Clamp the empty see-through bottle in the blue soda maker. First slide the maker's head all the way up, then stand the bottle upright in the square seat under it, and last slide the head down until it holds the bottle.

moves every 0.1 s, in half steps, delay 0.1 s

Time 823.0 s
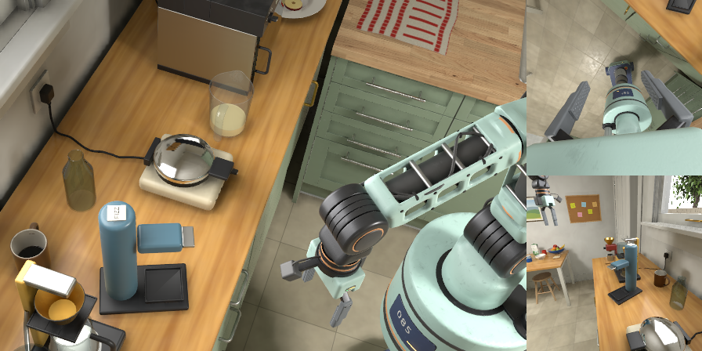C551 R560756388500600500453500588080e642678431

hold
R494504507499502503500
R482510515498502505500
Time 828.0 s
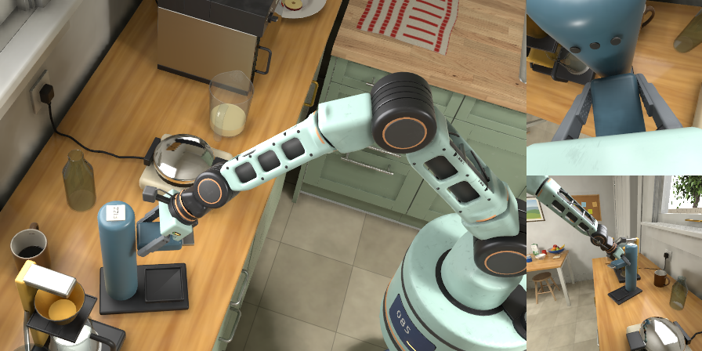C551 R478811447437577492487500599059e590705450

R504448500
R504462500
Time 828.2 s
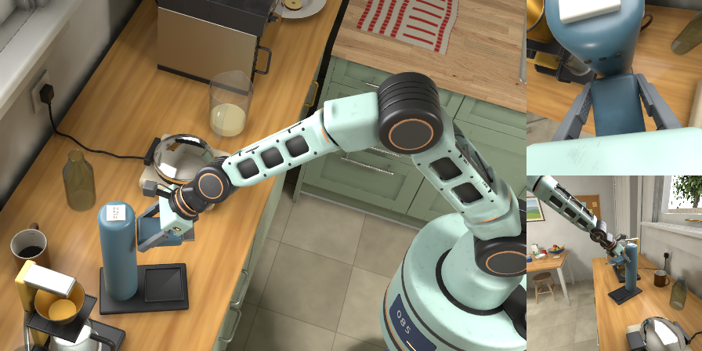C551 R478807447437577492487500599059e592703449

hold
R502488499
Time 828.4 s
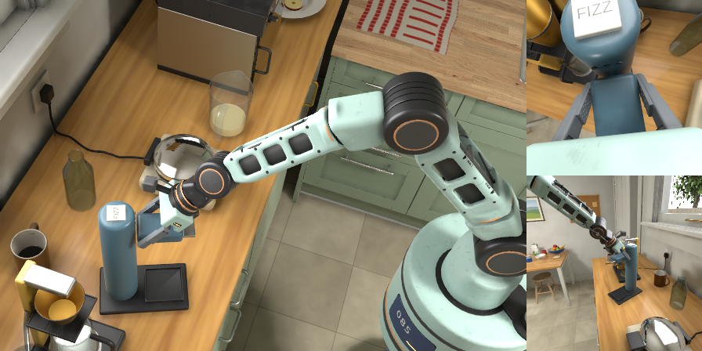C551 R478805447437577492487500599060e593702448

hold
hold
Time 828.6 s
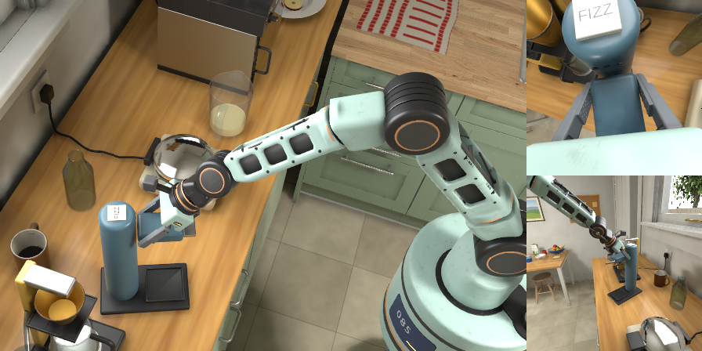C551 R478805447437578492487500599059e593702448

R500494500499500503520
hold
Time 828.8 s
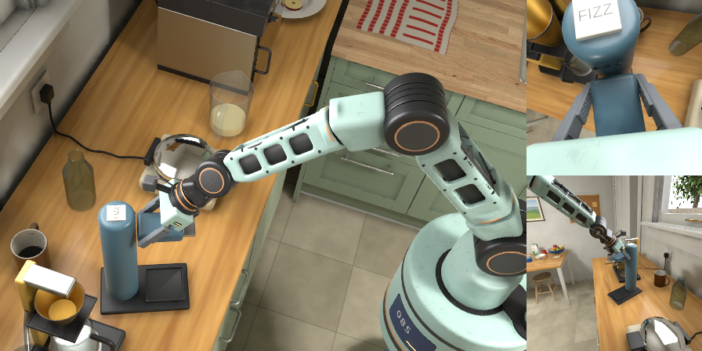C551 R478805447437578492487500599059e593703447

hold
hold
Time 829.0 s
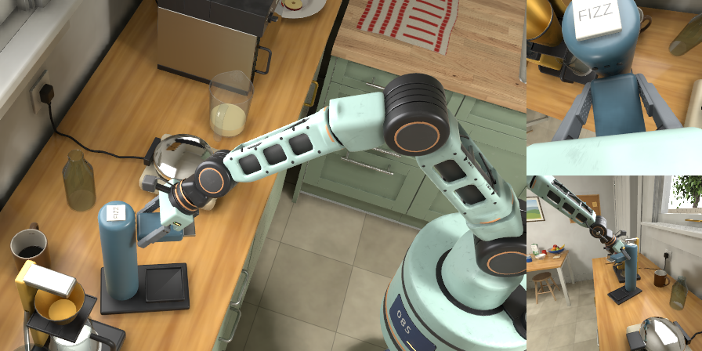C551 R478805447437578492487500599060e592703447

hold
hold
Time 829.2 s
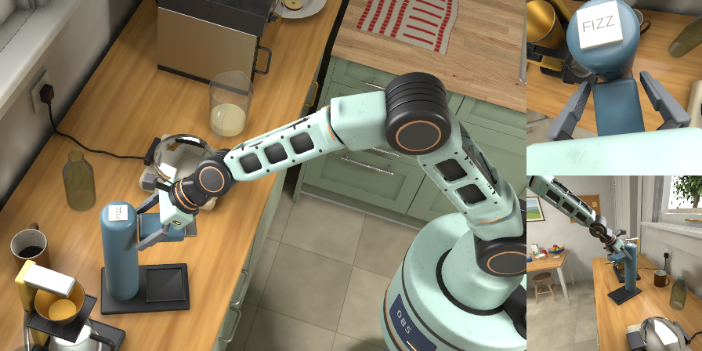C551 R478803447437577492487500599080e593702448

R504502499
R513490499
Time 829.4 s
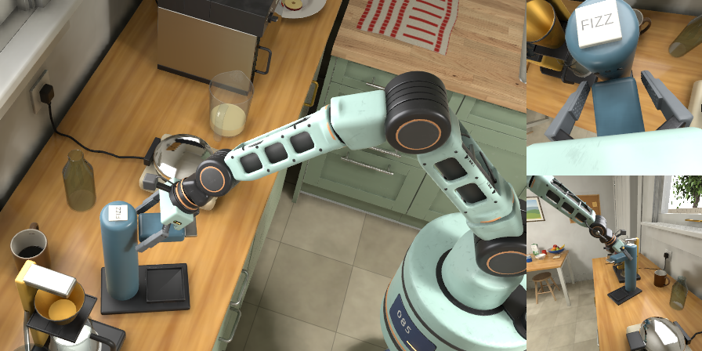C551 R478804447437577491487500599080e593702448

R523474504501500502500
R536448516500502504500
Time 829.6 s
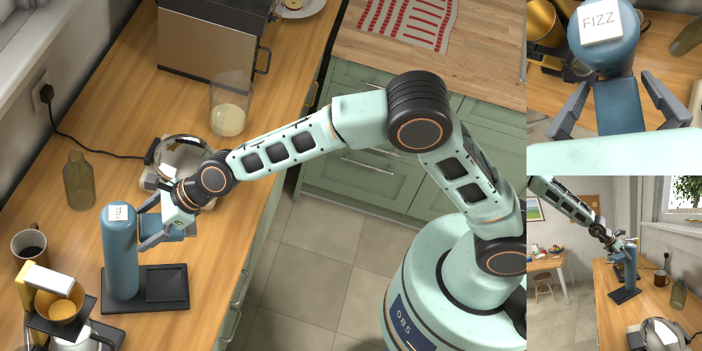C551 R479802447436577492487500599080e595701448

R542428531499506509500
R532420550497510514500
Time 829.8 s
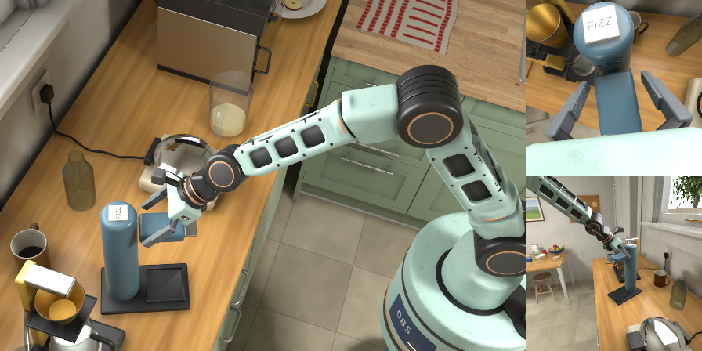C551 R483796449434575492488500599080e600696450

R511432562497512520500
R486466574498514522500
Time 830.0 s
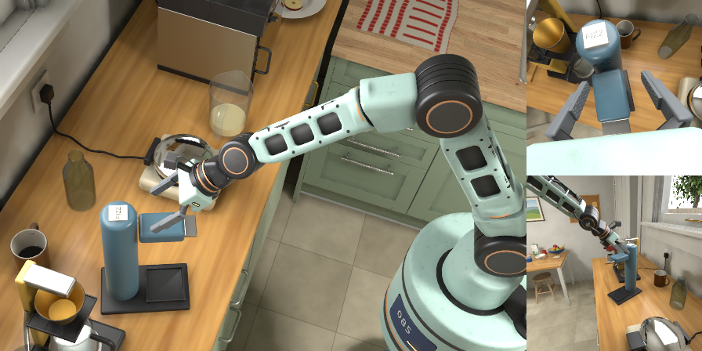C551 R485789454430571494492500600080e605693454

R468500579499514524500
R457536583500514522500
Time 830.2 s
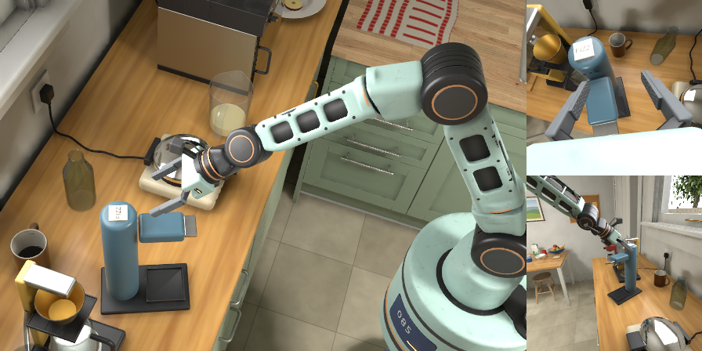C551 R483788461425566498496500600080e606695462

R452558587500514522500
R450572586500514522500e459594632
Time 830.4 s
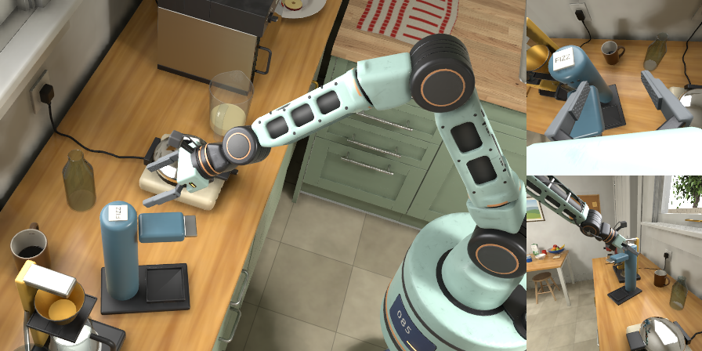C551 R478793469420561501501499600080e602701474

R450580582499514520500e458606624
R453584578500514517500
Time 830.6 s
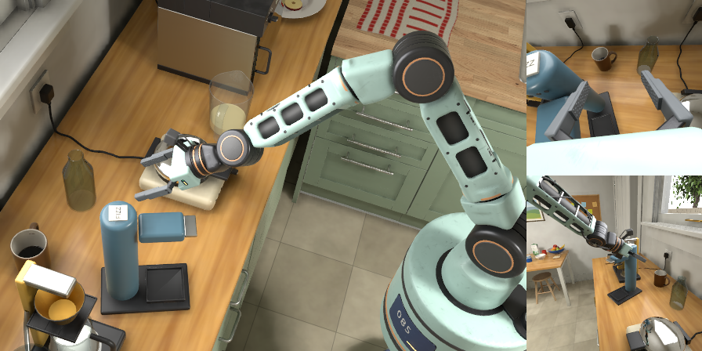C551 R474800477417555505506500600080e599710485

R452588576502512516500
R453592572502512516500
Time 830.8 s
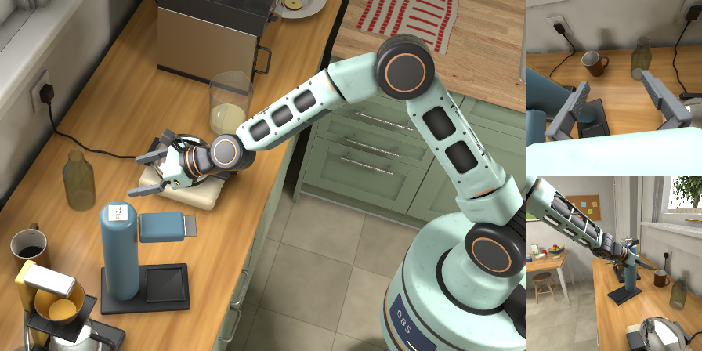C551 R469808484414551509510500600080e595720493

R455594571501512514500
R458590568501510513500e467622553
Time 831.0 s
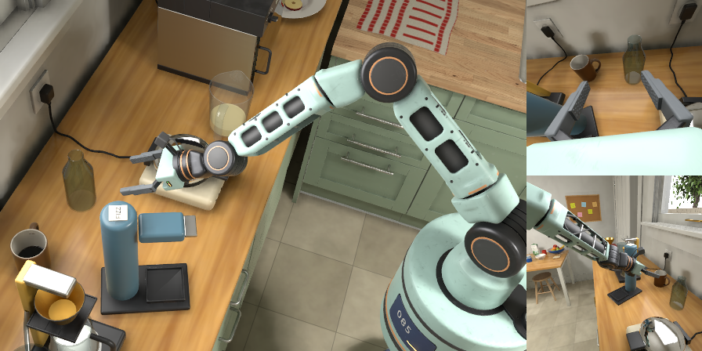C551 R465817491413547512514500599080e591731499

R461584560502510512500e476614544
R471566546502508510500e482594531
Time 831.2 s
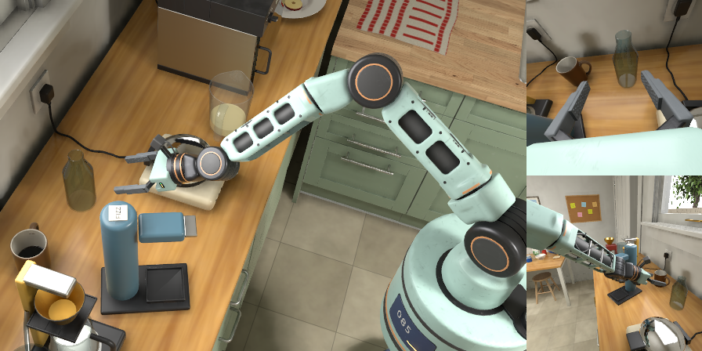C551 R461825497411544515517500599080e589742504

R480548531e485566517
R489524515501502504500e492534507
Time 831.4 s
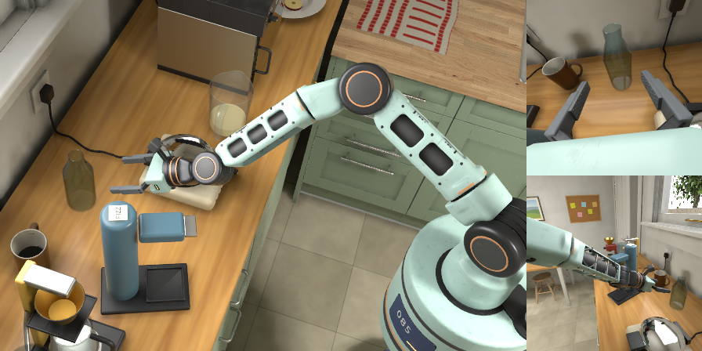C551 R459830501411541517519500598080e588749506

Re494514500
hold
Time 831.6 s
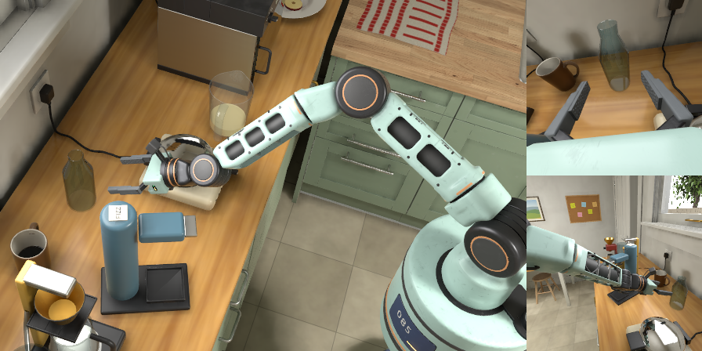C551 R458831502410541518519500598080e587751506

hold
hold
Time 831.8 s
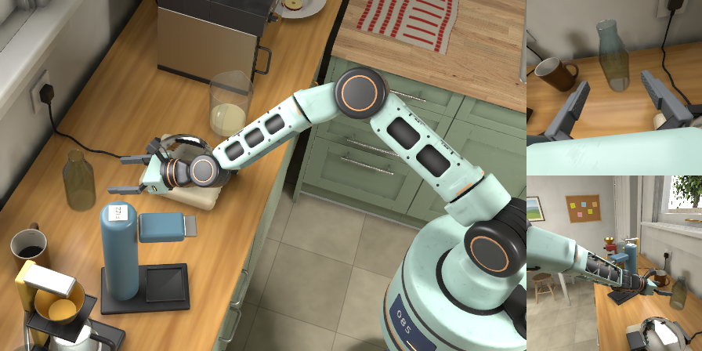C551 R458831502410541518519500598080e587751506

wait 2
R486504503
R468512506
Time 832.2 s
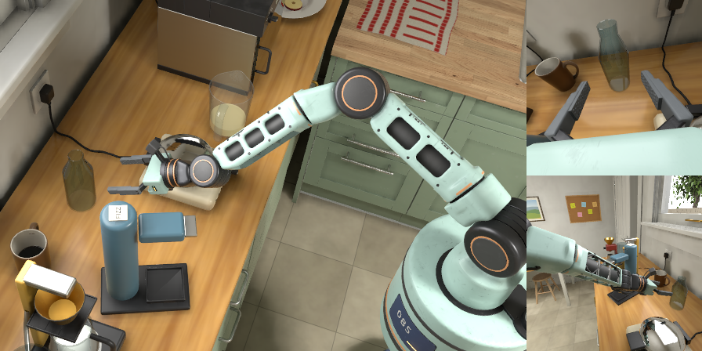C551 R458831502410541518519500598080e587751506

R442526512
R426534514
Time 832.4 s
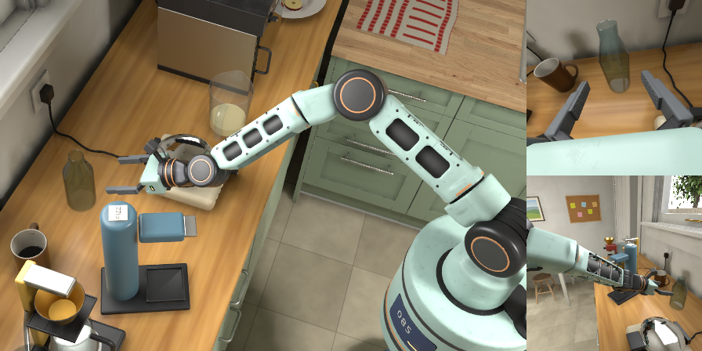C551 R455833502410541518519500598080e584755504

R420536516
R424532514
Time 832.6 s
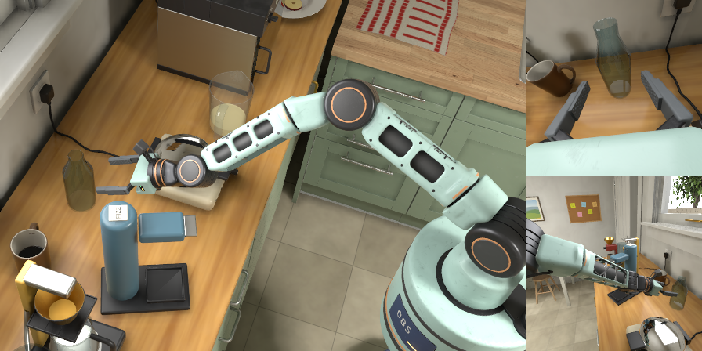C551 R447836504410541518519500598080e579761499

R432530513
R439526513
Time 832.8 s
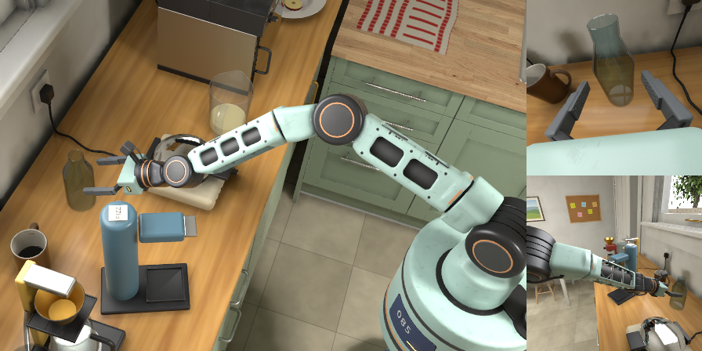C551 R440839505410541518519500598080e575768495

R449524511
R458518508
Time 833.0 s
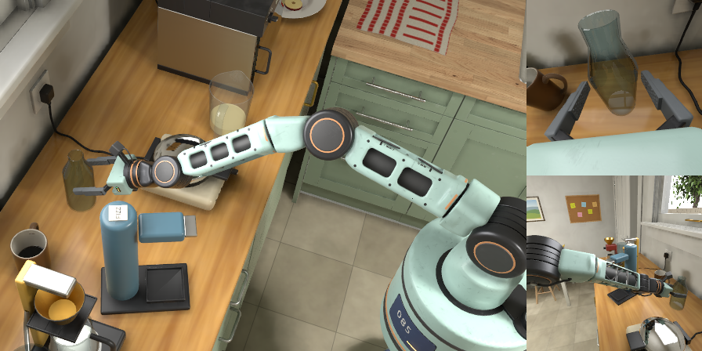C551 R435842506410541517519500598080e571774490

R474510504
hold
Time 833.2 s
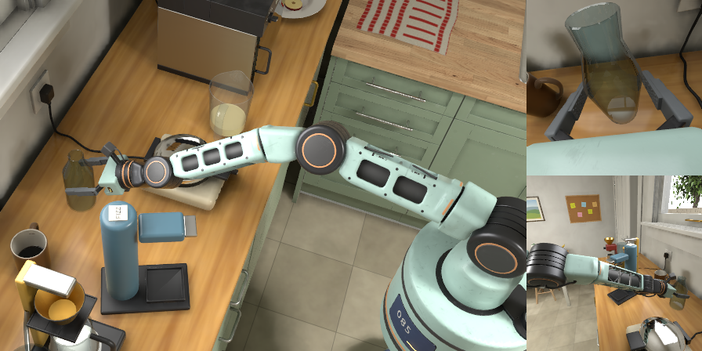C551 R431844507410541517519500598080e569779486

hold
R503498501500500500487
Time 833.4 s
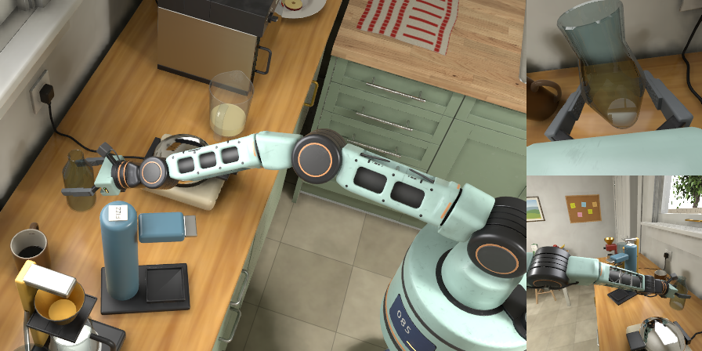C551 R430844507410541518519500598080e569779485

hold
hold
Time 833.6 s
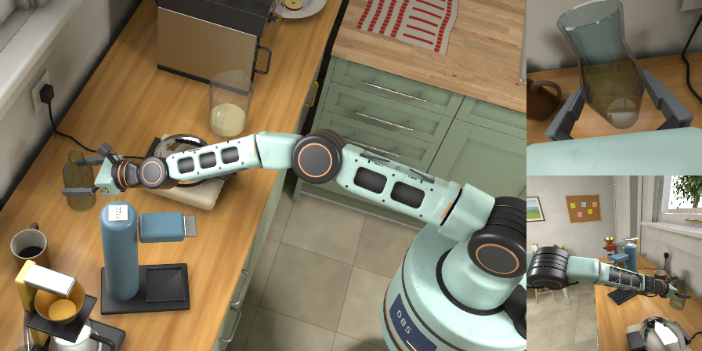C551 R430844507410541518519500598080e569779486

R500498500
hold
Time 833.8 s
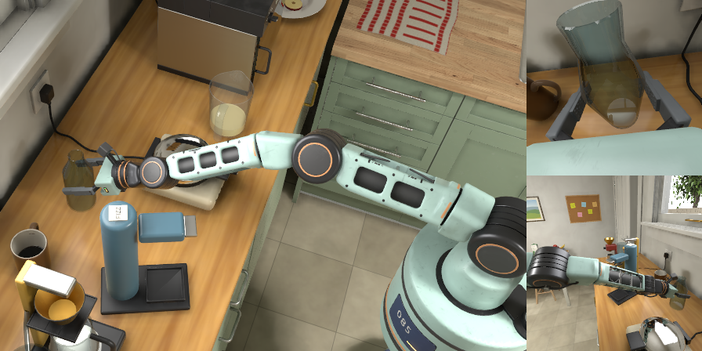C551 R430844507410541518519500598071e569779486

hold
R500498500500500500494
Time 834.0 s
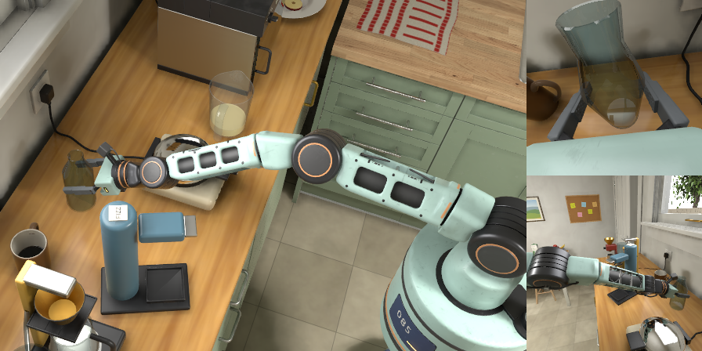C551 R430844507410541518519500598071e569779486

hold
hold
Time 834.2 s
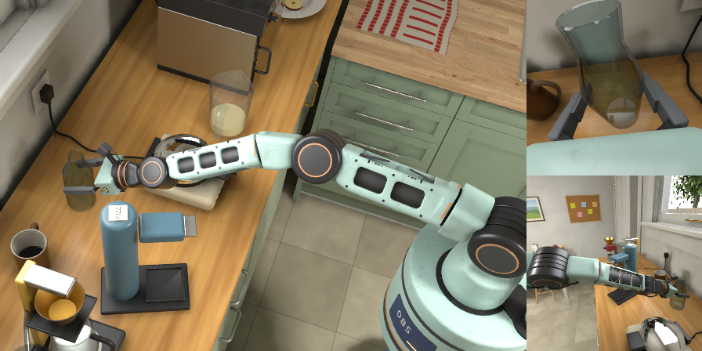C551 R430844507410541517519500598071e569779485

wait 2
R503498501
R503496501
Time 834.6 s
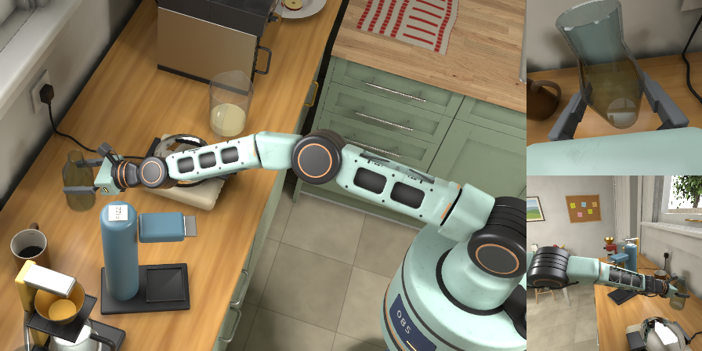C551 R430844507410541517519500598071e569779485

hold
hold
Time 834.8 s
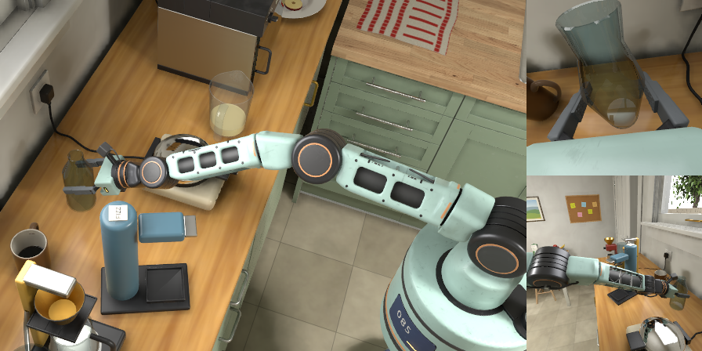C551 R430844507410541518519500598071e569779486

hold
R506484498
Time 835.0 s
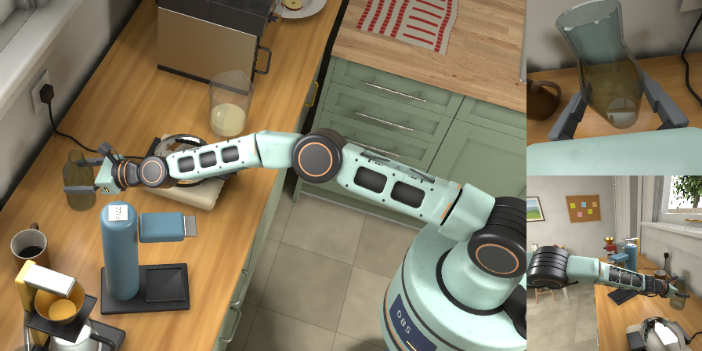C551 R430844507410541518519500598071e569779486

R512468493
R536456482
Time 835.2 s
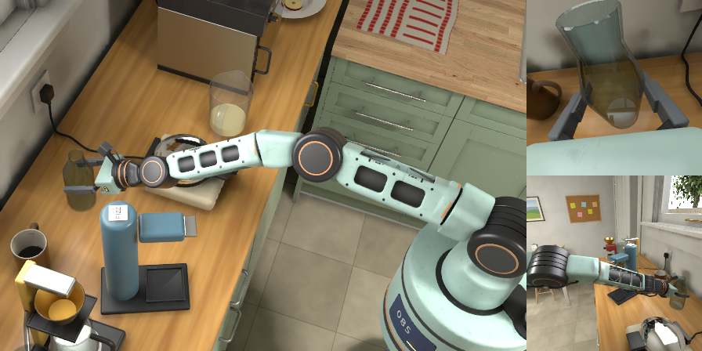C551 R431841507410541518519500598071e570776487

R562460467500498500500e540414560
R590474455e554414573
